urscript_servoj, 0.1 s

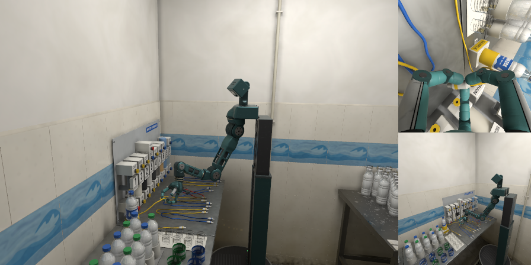R joints -29 22 94 16 -107 -13, 499 334 112, 43 68 -59, 52 35 78, 11, tips 0 -11 135, 9 5 135, -17 10 137. Torso joints 708. Base. Camera 140 1747 849, 11 -97 -20, -99 -11 1
servoj([-0.5135, 0.3832, 1.6474, 0.2764, -1.8726, -0.2205])
rq_move(236)
set_thumb([0.000, -0.011, 0.135])
set_index([0.009, 0.005, 0.135])
set_middle([-0.017, 0.010, 0.137])
set_torso([0.708])
set_base([0.000, 0.000, 0.0000])

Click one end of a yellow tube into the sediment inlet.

servoj([-0.5350, 0.3957, 1.6469, 0.1282, -1.8643, -0.4934])
rq_move(255)
set_thumb([0.000, 0.001, 0.125])
set_index([-0.008, -0.005, 0.120])
set_middle([0.007, -0.004, 0.119])
set_base([0.000, 0.000, 0.0003])
